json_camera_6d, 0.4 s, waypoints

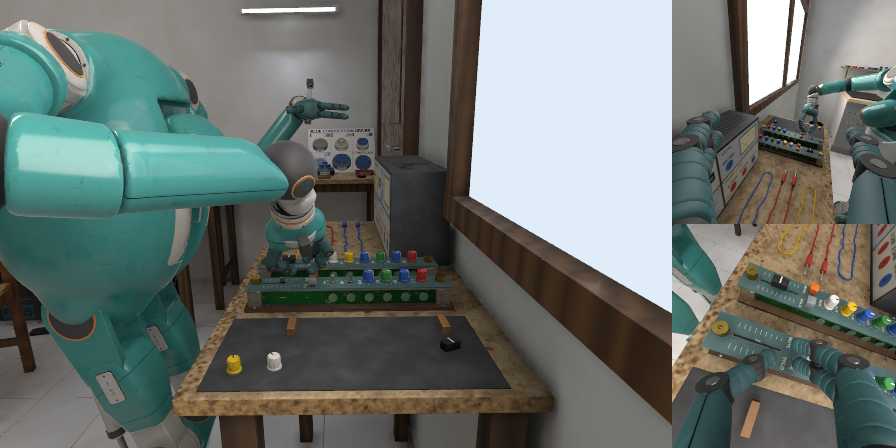R -60 70 681, -1 58 82, 92 -32 23, 15, tips 0 -17 145, 12 15 146, -12 16 146. L -48 -297 1062, 28 30 -91, -96 4 -28, 126, tips 0 75 145, 12 -74 147, -12 -74 147. Base. Camera 314, -2 -97 -25
{"right": {"position": [-0.060, 0.070, 0.681], "rotation": [-0.399, -0.752, 0.525, 0.917, -0.323, 0.235], "gripper": 0.015, "thumb": [0.000, -0.017, 0.145], "index": [0.012, 0.015, 0.146], "middle": [-0.012, 0.016, 0.146]}, "left": {"position": [-0.048, -0.297, 1.062], "rotation": [0.046, -0.952, -0.301, -0.959, 0.042, -0.280], "gripper": 0.126, "thumb": [0.000, 0.075, 0.145], "index": [0.012, -0.074, 0.147], "middle": [-0.012, -0.074, 0.147]}, "base": [0.000, 0.000, 0.000]}

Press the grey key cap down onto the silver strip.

{"right": {"position": [-0.061, 0.075, 0.681], "rotation": [-0.400, -0.753, 0.523, 0.916, -0.319, 0.242], "gripper": 0.015, "thumb": [0.000, -0.016, 0.145], "index": [0.012, 0.015, 0.146], "middle": [-0.012, 0.016, 0.146]}, "left": {"position": [-0.048, -0.297, 1.062], "rotation": [0.046, -0.952, -0.301, -0.959, 0.042, -0.280], "gripper": 0.126, "thumb": [0.000, 0.075, 0.145], "index": [0.012, -0.074, 0.147], "middle": [-0.012, -0.074, 0.147]}, "base": [0.000, 0.000, 0.000]}
